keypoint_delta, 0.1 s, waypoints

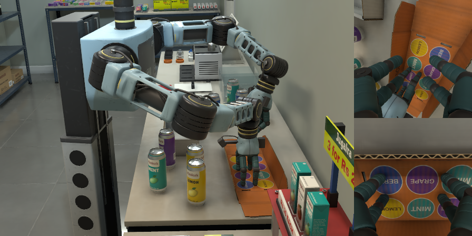R 199 682 1248, 0 100 0, -2 0 100, 81, tips 19 -48 131, 19 49 131, -19 48 131, -19 -48 131. L 220 582 1388, -39 91 -15, 88 42 22, 38, tips 19 32 131, 19 -23 130, -19 -23 129, -19 23 130. Base. Camera 699, -1 36 93, 100 3 0

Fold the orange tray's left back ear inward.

R499511499501500496498500505t500501500i500506500m500496501r500500500 L513501546528516488482465422t500516500i500474501m500475501r500525502 B500500500
